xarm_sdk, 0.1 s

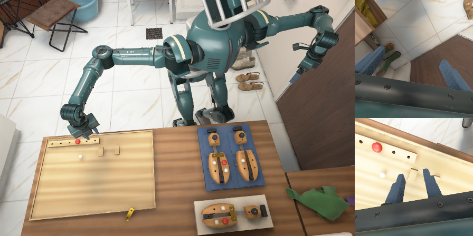R 156 -695 880, 0 0 -100, -20 98 0, 36. L 317 322 981, -1 0 -100, -39 92 0, 110. Base. Camera 653 -509 1756, -41 21 -89, 43 90 2
right.set_servo_cartesian([155.9, -695.2, 879.5, 179.8, -0.1, -168.6])
right.set_gripper_position(281)
left.set_servo_cartesian([317.4, 321.6, 980.6, -180.0, -0.4, -157.1])
left.set_gripper_position(850)
base.move(0.0, 0.0, 0.0)

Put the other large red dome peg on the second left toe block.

right.set_servo_cartesian([130.3, -753.2, 874.0, 180.1, -0.4, -179.7])
left.set_servo_cartesian([317.5, 321.6, 980.7, -180.0, -0.4, -157.1])
base.move(0.0, -0.1, 0.0)
